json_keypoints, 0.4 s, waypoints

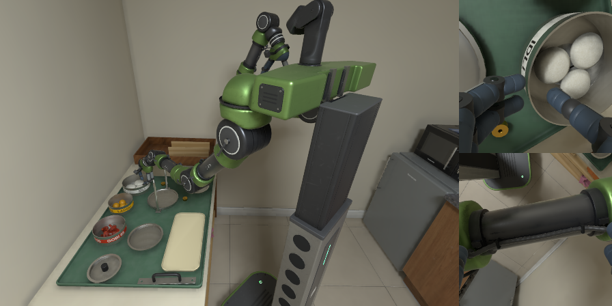R 276 -198 1513, 0 0 -100, 100 0 0, 126, tips 0 -75 146, 12 74 147, -12 74 147. L 802 242 919, 28 8 -96, 93 25 29, 20, tips 0 20 146, 12 -18 146, -12 -18 147. Base. Camera -289 667 1697, 61 -63 -48, -71 -70 3
{"right": {"points": [276.7, -197.8, 1633.1, 203.3, -197.9, 1513.4, 349.4, -197.9, 1512.9], "thumb": [0.0, -74.8, 145.6], "index": [11.5, 73.6, 146.7], "middle": [-11.5, 73.6, 146.7]}, "left": {"points": [769.3, 232.0, 1034.4, 820.9, 246.7, 925.2, 783.8, 236.7, 913.7], "thumb": [0.0, 19.5, 145.7], "index": [11.5, -17.6, 146.4], "middle": [-11.5, -17.9, 147.0]}, "base": [0.0, 0.0, 0.000]}

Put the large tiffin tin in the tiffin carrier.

{"right": {"points": [276.1, -197.0, 1633.3, 202.7, -197.1, 1513.5, 348.8, -197.1, 1513.2]}, "left": {"points": [767.5, 235.2, 991.2, 819.9, 249.4, 882.3, 782.8, 239.7, 870.6], "index": [11.5, -18.1, 147.2], "middle": [-11.5, -18.1, 147.0]}}
